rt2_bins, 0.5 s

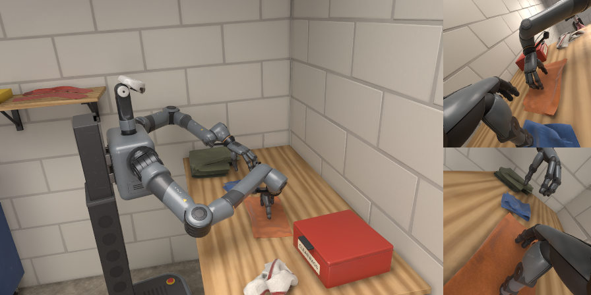R 544 -284 28, -1 2 -100, 31 95 2, 86, tips 17 -5 124, 28 98 125, 6 98 125, -17 98 121. L 544 -62 132, 13 -23 -96, -48 84 -26, 80, tips 17 2 124, 28 -95 125, 6 -96 125, -17 -95 121. Base. Camera -80 -1425 844, 33 87 -37, 92 -38 -6

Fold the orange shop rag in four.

0 128 128 119 128 128 128 27 128 128 128 128 128 128 128 128 128 128 128 128 128 128 128 128 128 128 43 128 128 128 128 128 128 128 128 128 128 128 128 128 128 128
